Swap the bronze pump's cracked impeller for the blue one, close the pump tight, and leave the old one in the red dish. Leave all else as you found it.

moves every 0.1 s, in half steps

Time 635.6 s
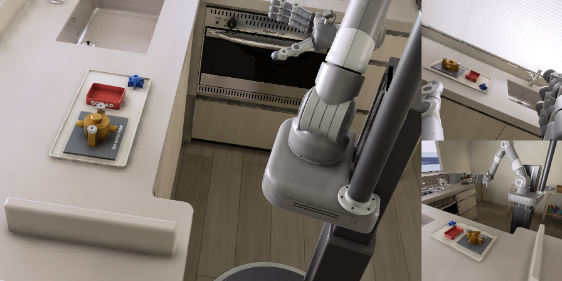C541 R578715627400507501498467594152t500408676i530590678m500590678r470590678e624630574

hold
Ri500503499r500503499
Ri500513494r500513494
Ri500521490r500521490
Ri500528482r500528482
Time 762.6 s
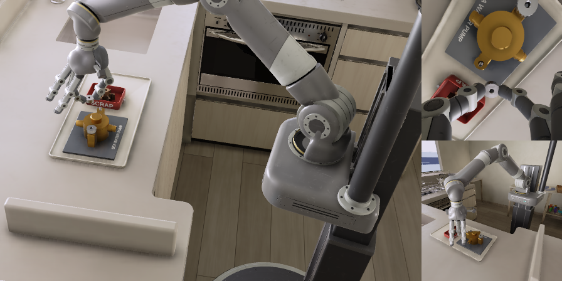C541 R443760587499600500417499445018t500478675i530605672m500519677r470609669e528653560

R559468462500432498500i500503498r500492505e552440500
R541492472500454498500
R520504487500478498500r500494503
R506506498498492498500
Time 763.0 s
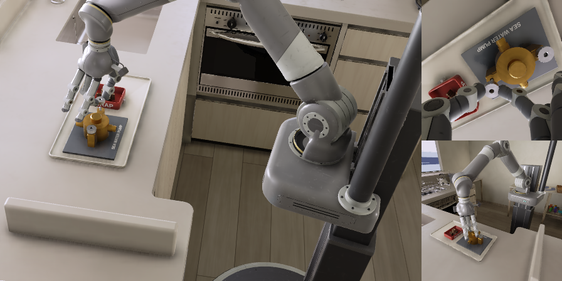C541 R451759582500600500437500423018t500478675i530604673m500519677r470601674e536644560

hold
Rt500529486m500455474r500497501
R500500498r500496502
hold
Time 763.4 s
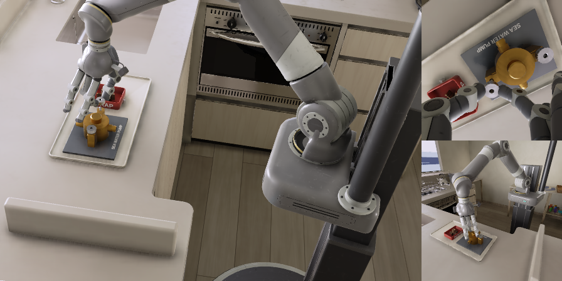C541 R450759582500600500437500422018t500478675i530604673m500519677r470597675e536644561

hold
R502502500
R502506500
R502510500
R502514500
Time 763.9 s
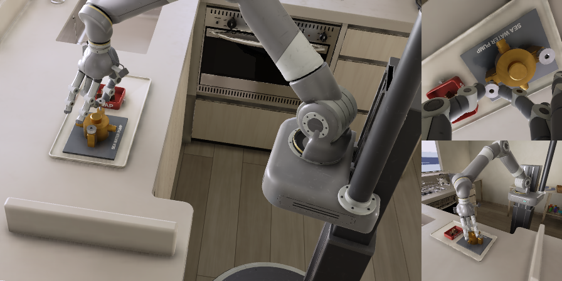C541 R451760582500600500437500423018t500478675i530604673m500519677r470596676e536645561

R500516498
R500516498
R500510500
R500506502
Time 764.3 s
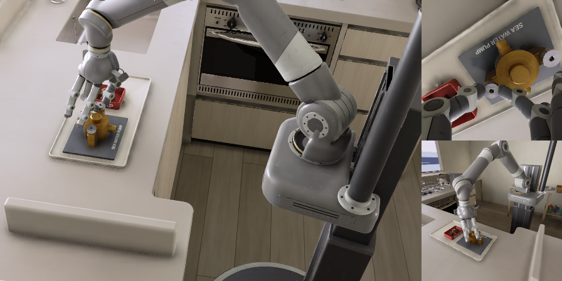C541 R451763582500600500437500423018t500478675i530604673m500519677r470596676e535646561

hold
hold
hold
R502500498500546500500
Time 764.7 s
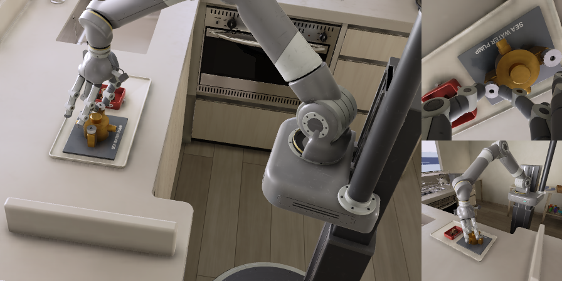C541 R451764582500600499433499426018t500478675i530604673m500519677r470596676e535646562

R502500498502592500500
R500500498502606498500
R500500498500608498500
R500500498500608500500
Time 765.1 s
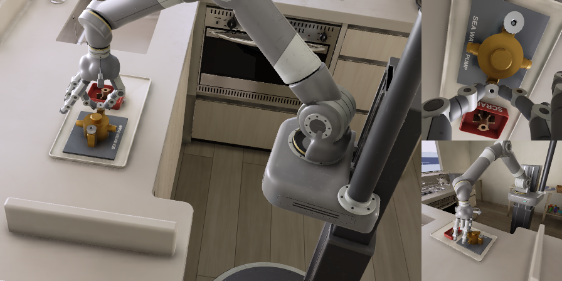C541 R451764582500600500400500497018t500478675i530604673m500519677r470596676e532645556

R500500498500608500500
R500500498500608500500
R500500498500606500500
R498500498500606500500
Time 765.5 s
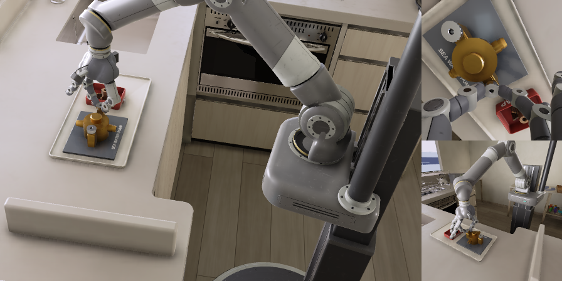C541 R451764582500600500430500572018t500478675i530604673m500519677r470596676e530644549

R498500498500608500500
R498500500500608500500
R498500500498610500500
R498500500498612500500
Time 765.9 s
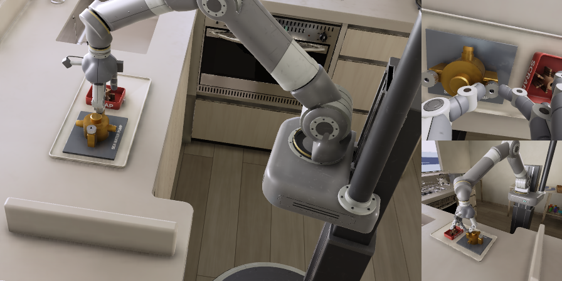C541 R451764582500600500508500600018t500478675i530604673m500519677r470596676e526645542

R498500500500612500500
R498500500500612500500
R498500502500612500500
R498500502500612500500
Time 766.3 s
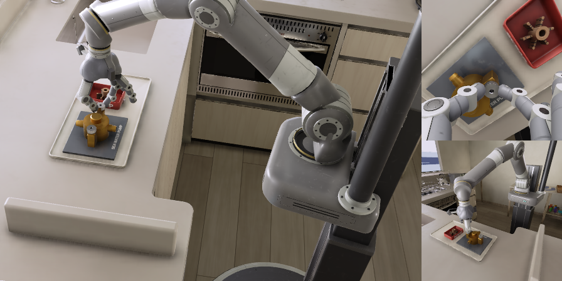C541 R451764582500600500581500558018t500478675i530604673m500519677r470596676e523647534

R500500502500612500500
R500500502500610500500t500515494i500502499m500475489
R500502502500606500500t500499500i500501500m500499500
R500500502500582500500t500498500m500501500
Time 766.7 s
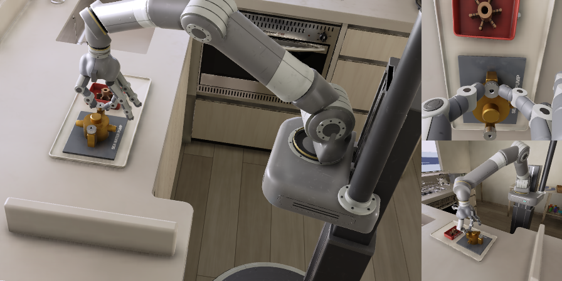C541 R451764582500600500598500481021t500477675i530605672m500521678r470596676e519651526

R500500502500542500500t500497500m500502500
R500498502500488500500t500498500m500502500
R500494500500432500500t500498500i500502499m500502500r500502499
R500488498500398502500m500502500
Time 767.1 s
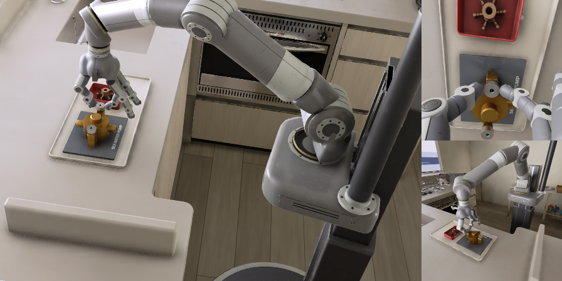C541 R451763582500600500600500504026t500474675i530605672m500523678r470596676e519651526

R500484498500388502500t500501500
R500488500500388500500t500500501i500506496r500509495
R500494500500390500500t500499500i500510493m500501500r500517490
R500498500500390500500i500513491m500501500r500516490
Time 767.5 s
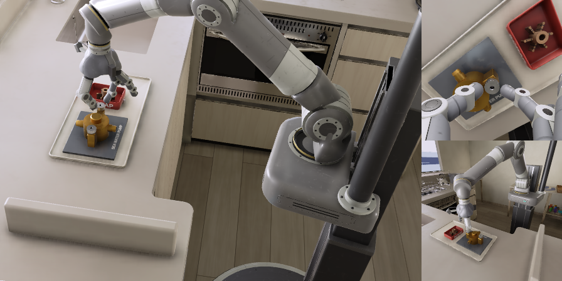C541 R451761582500600500562500579027t500474675i530612668m500525678r470608670e524646534

R502498500500390500500t500498500i500511492r500516489
R500498500500390500500i500509492m500501500r500513490
R500500500500390500500i500505495r500510492e516494541
R500500502500390500500i500505495r500506495
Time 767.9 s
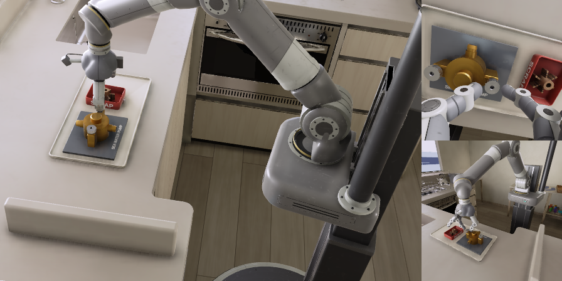C541 R451761582500600500481500598030t500473675i530621660m500525678r470622659e528644542

R500500502500390500500i500504497r500503497
R500502500500390500500
R500506498500390500500r500501499
R502510500500390500500
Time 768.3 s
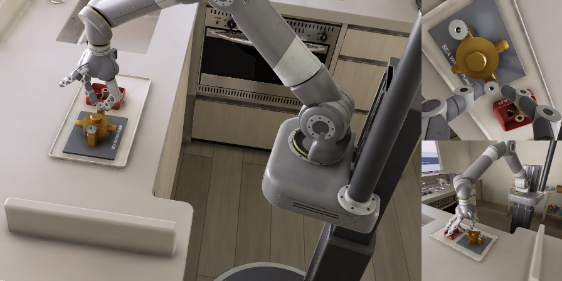C541 R451761582500600500413500549030t500472675i530625657m500526678r470624657e530643549

R502512502500390498500
R500510502500392498500
R498506500500394500500
R500504500500394500500
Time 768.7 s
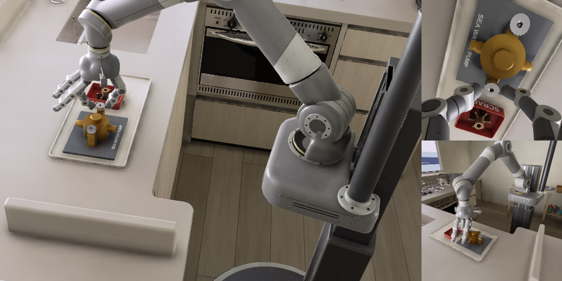C541 R450763582500600500405500468030t500472675i530625657m500526678r470625657e532645556

R502502500500394500500
R500500500500410500500t500504500m500496500
R500500500500446500500
R500500500500480500500m500496500
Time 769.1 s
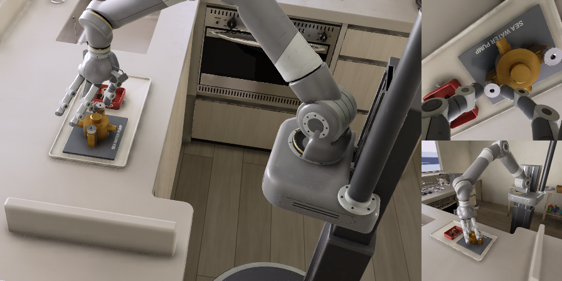C541 R451764582500600500436500423024t500475675i530625657m500523678r470625657e534646561

R500500498500496500500t500504500m500495500
Rt500501500m500496499
Rt500514495i500497502m500477491r500496504
Rt500526488i500494505m500461479r500493506
R500500502500516500500t500532484i500490508m500454472r500493506
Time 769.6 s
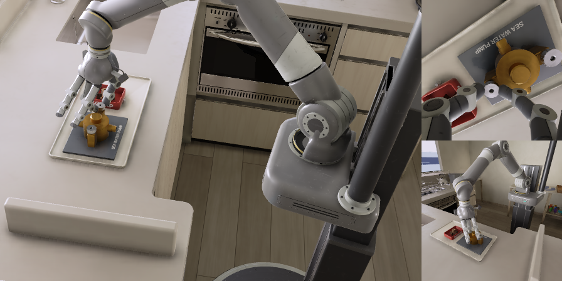C541 R451764582500600500437500423019t500477675i530620661m500520677r470622659e534646561

R500498502498558500500i500492506m500456473r500492506
R500498500500594500500t500531485i500494504m500454473r500492506
R500498500500606500500i500498502r500492506
R500498500500606500500r500492505
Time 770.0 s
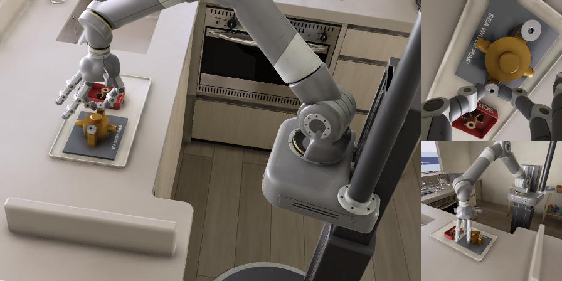C541 R451764582500600500404500473018t500478674i530606671m500519677r470613666e532645556

R500498500500608500500i500502499r500492505
R500498500500608500500r500492505
R500498500500606500500i500499501r500492505
R500498500500606500500r500492505
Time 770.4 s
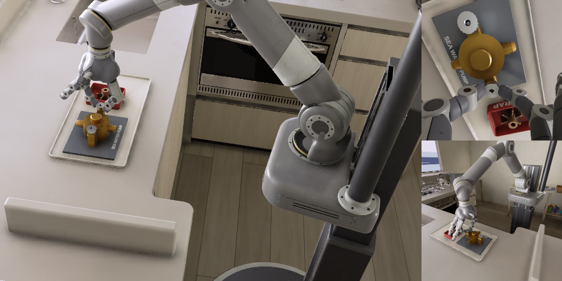C541 R451764582500600500415500553018t500478674i530608670m500519677r470604672e530645549

R500498500500606500500
R500498500500606498500
R500498500500608498500
R500498500500610500500
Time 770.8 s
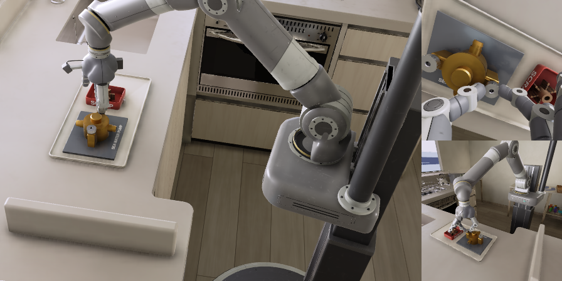C541 R451764582500600500482500598018t500478674i530607671m500519677r470598676e526645542

R500498500500612500500
R500500500500612500500
R500500500500612500500
R500498500500612500500
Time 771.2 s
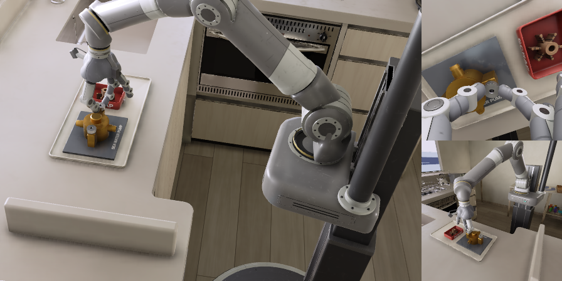C541 R451764582500600500563500577018t500478674i530607671m500519677r470598676e523647535

R500500500500612500500e487510470
R500500500500612500500t500526488m500460478r500501499
R500498500500608500500t500511496m500482493
R500500500500602500500t500499500m500500501r500500501
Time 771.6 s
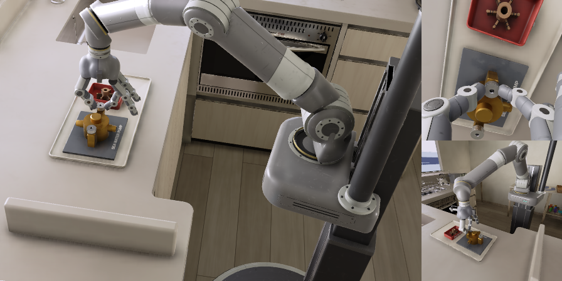C541 R451764582500600500600500503018t500478675i530607671m500520677r470598675e520650527

R500500500500570500500t500498500m500501500r500500501
R500500500500528500500t500497500m500502500r500499501
R500496502500472500500
R502490500500418500500t500498500r500499500
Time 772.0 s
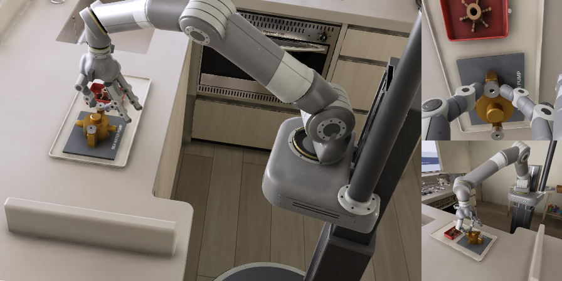C541 R450763582500600500598500481024t500475675i530607671m500523678r470595678e519651525

R502486500500394500500t500499500m500500499r500498500
R500486500500388500500t500501500m500500499r500504497
R498490500500388502500t500499500i500508494m500502500r500522487
R500494500500390500500t500499501i500512491m500503501r500523487
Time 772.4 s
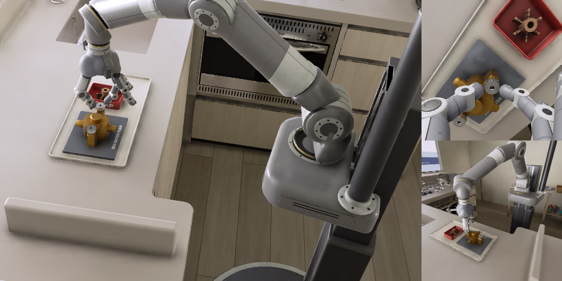C541 R450761582500600500580500561025t500474675i530608670m500523677r470593679e523646533

R502498500500390500500t500498501i500512490r500527482
R500500500500390500500t500498501i500510492r500514490
R500500500500390500500i500507494m500501500
R500500500498390500500r500508493
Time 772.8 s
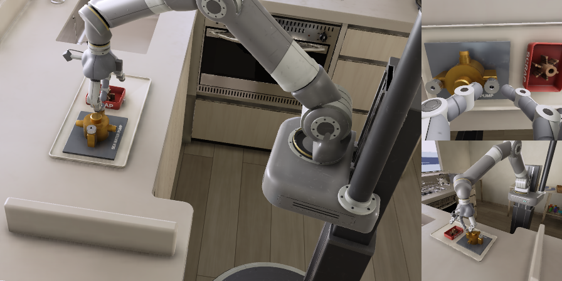C541 R451761582500600501507499600029t500473676i530623659m500525678r470618663e527644540

R500500500498390500500t500499500i500502498
R500498502500390500500i500502498
R500502500500390500500i500503497r500505496
R500508500500390500500
